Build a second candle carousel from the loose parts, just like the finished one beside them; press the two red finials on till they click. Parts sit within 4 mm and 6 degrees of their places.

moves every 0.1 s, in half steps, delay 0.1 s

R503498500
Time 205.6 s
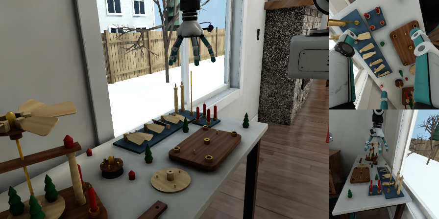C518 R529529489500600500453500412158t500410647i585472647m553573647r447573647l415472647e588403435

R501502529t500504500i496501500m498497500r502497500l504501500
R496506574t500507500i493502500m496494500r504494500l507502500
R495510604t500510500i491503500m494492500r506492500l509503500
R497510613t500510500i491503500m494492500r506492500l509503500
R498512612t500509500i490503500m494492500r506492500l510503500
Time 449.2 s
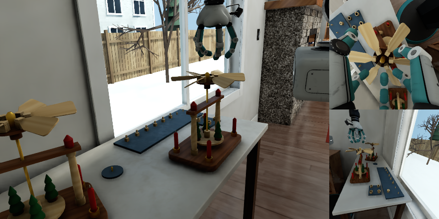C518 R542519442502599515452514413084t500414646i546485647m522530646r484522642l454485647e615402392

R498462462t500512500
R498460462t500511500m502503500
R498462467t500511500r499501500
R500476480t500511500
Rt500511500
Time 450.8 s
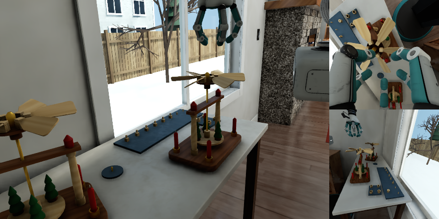C518 R542509432502599514452514413061t500458644i535489644m522530644r478530644l465489644e626403388

hold
hold
hold
hold
hold
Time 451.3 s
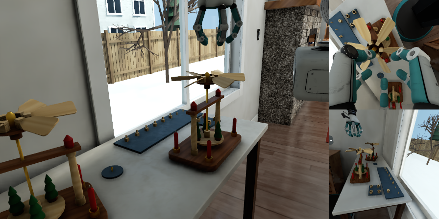C518 R542509432502599514452514413061t500458644i535489644m522530644r479530644l465488644e626403388

done
